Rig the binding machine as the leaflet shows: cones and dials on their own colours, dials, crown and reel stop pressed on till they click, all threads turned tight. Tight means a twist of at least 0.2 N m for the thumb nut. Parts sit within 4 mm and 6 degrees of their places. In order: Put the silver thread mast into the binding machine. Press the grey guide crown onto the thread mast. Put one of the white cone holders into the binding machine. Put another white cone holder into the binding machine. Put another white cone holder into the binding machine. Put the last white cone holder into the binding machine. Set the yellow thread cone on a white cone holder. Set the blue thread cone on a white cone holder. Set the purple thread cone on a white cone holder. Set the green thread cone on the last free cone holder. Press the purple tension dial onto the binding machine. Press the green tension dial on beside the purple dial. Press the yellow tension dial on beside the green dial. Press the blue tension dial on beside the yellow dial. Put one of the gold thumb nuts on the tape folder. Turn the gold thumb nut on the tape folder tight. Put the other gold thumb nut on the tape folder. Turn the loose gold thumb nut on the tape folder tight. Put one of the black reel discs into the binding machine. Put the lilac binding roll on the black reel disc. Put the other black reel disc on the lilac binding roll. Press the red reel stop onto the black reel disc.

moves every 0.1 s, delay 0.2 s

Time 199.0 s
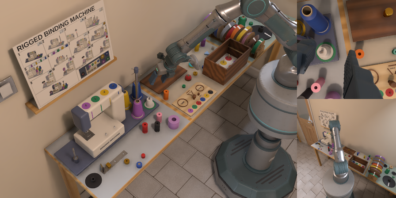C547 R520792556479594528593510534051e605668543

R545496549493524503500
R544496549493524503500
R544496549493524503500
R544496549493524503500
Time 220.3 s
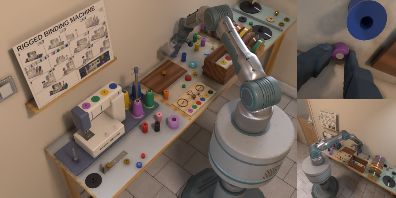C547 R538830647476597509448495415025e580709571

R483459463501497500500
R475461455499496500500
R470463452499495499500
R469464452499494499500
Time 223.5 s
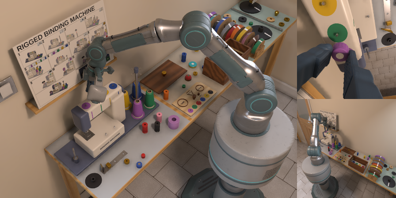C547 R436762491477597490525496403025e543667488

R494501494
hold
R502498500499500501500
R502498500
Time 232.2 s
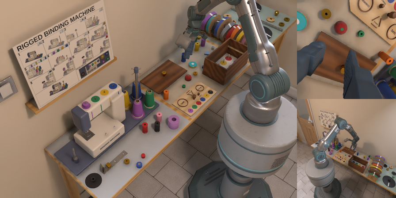C547 R556797605487596477462474411036e596667559

B520431499
B520431499
B519433499
B518437499
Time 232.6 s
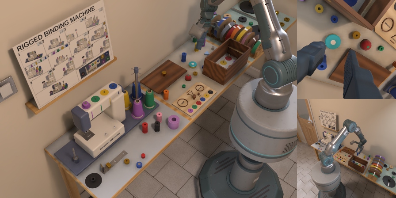C547 R578797629487596477462474411036e620667586

B517442499
B515448499
B513456500
B510465500
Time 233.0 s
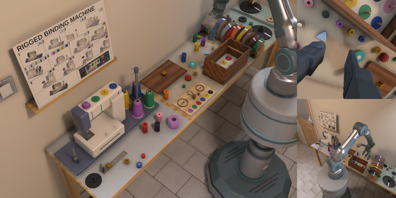C547 R594797647487596477462474411036e634667601

B507475500
B504485500
hold
hold
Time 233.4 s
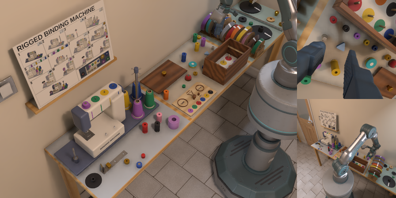C547 R605797658487596477462473412036e644667613

hold
hold
hold
hold
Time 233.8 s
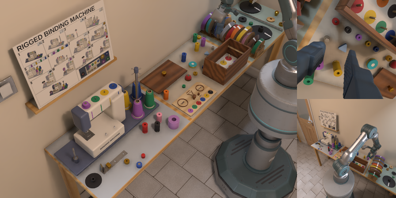C547 R606797659487596477462474411036e645667614

hold
R505495503501501500500
R511491509503501499500
R521484519506502498500
R529479528507504498500
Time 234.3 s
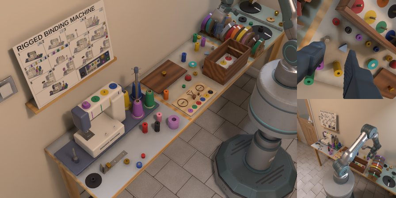C547 R606797660487597477461474412036e646667614

R538477537508505498500
R544480543508505499500
R547487546507506500500
R547494547506506501500
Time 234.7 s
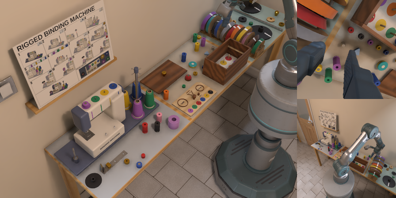C547 R620788673489599488456484412036e655663613

R547503547505506501500
R547509546504506502500
R545517544504506503500
R544523543504506503500
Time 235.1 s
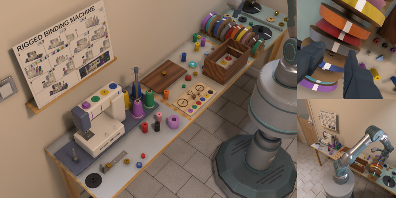C547 R639787693486599496449490415036e665667621

R542529541505506502500
R541532540505506502500
R540534540505506503500
R540534539505506503500
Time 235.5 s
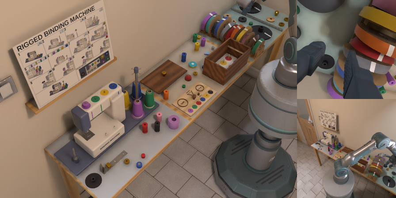C547 R655796708482598502443491418036e673676630

R537532536505506502500
R531528531505505502500
R522520522504504502500
R513512513
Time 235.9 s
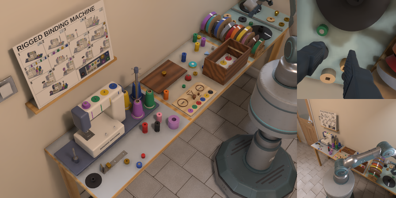C547 R672810724479597509437493423036e682692640

R506505505502501500500
R501501501
hold
hold
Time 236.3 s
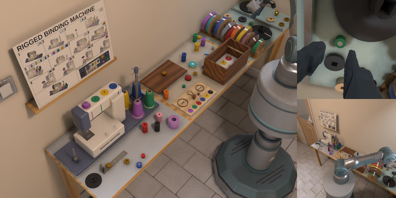C547 R679816731477597513434494425036e687700644

hold
hold
R499498499
hold
R499498498
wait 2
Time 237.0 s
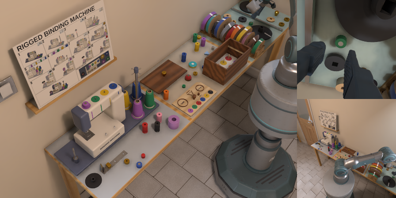C547 R679816732477596513434495425036e687700644

R498503500
R497509501
R495517501
R494522502
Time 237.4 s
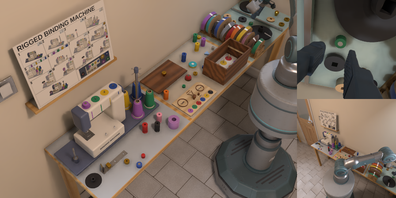C547 R678817732477596513434495425036e686701644

R493525502
R493523502
R495518501
R497512501
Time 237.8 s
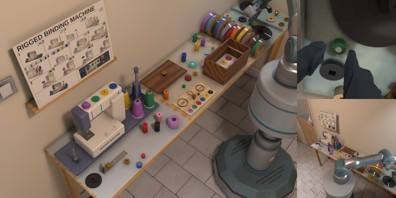C547 R675828733477597513434494425036e685710647

R500505501
R501500501
hold
hold
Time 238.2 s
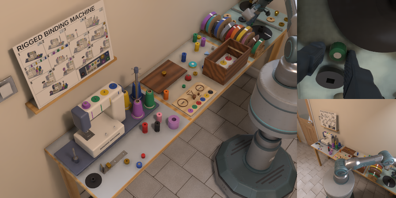C547 R675832734477596513434495425036e685713648

R500499499500500500477
hold
hold
hold
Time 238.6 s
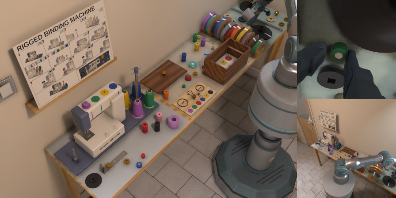C547 R675832734477596513434494425025e685714648

hold
hold
R499491498
R498483497
R492470492500499500500
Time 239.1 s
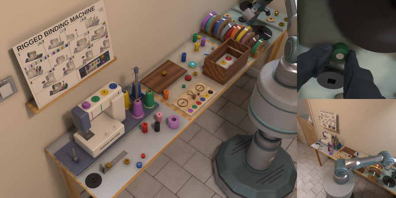C547 R675832734477596513434494425025e685714648

R485461485499497500500
R475455476499495500500
R468454468499494500500
R465456464500493500500
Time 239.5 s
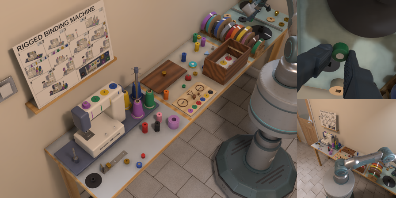C547 R671820730477596512436494424025e683704645

R464457463499492500500
R463459462499492500500
R462460462499492500500
R460464460500492500500
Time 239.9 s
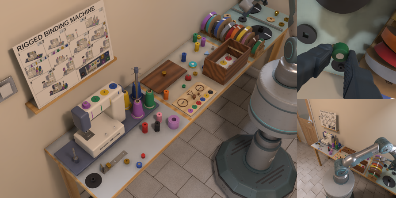C547 R657802716476597510444495418025e676684635

R459469458499492500500
R457477455499492500500
R455484454499492501500
R454491453500492501500
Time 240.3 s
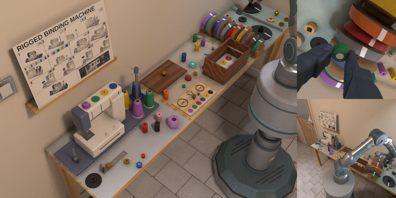C547 R641789700476597508453495412025e669668622

R454496452500492501500
R454500452499492500500
R454502452499493500500
R454502453499493500500
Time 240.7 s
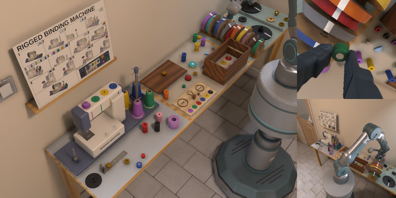C547 R622786681474597505463495407025e661660611

R454502452499493501500
R454502452499492500500
R455502452498492500500
R455502452498493499500
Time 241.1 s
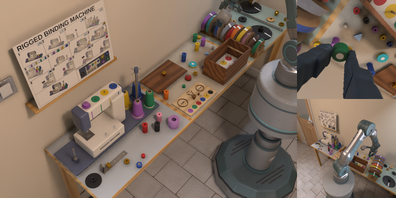C547 R603787662475597502472495404025e652656603

R455503453497493498500
R455503453496493497500
R456503452494493495500
R458503452492492492500
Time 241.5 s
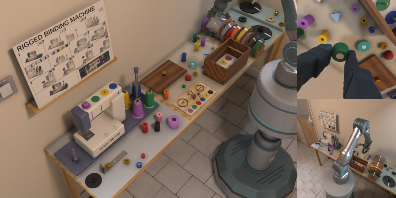C547 R584789643478598497482493402025e642656595

R459502453490492489500
R465502459489494487500
R472501466490495487500
R482501476492497490500
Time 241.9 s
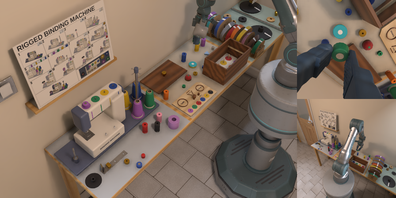C547 R565790622495598482491482402025e625663590

R490499485494498494500
R497499494
R500498498
R501499499500500500500
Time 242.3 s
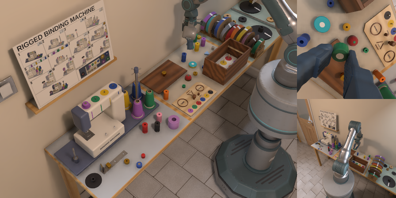C547 R559791615506596474492475404025e617668590

hold
B500501500
B498507500
B494519500
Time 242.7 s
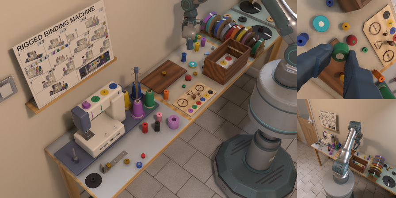C547 R559791615506596474492475404025e617669590

B490532500
B487545500
B484554500
B482560500
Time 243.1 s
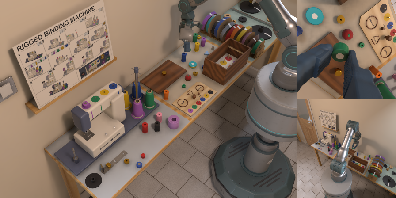C547 R551791606506596474492474404025e609668581

B481562501
B481561501
B483556500
B486548500
